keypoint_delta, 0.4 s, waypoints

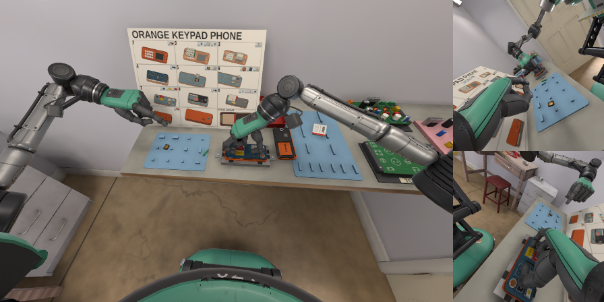R 47 409 293, 1 98 -19, -100 1 -2, 27, tips 17 18 107, 16 76 108, 6 45 63, -10 42 56, -22 42 51. L -242 359 371, 41 91 -2, -91 41 9, 0, tips 33 -78 95, 29 -110 122, 6 -40 64, -9 -38 59, -22 -38 55. Base. Head 5 46. Camera 431, -1 80 60, 100 1 0

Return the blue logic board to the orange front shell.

R499502500486500501516500502t500504499i501494498m500500500r500500500l501500500 L500500500t500500500i500500500m500500500r500500500l500500500 B500500500
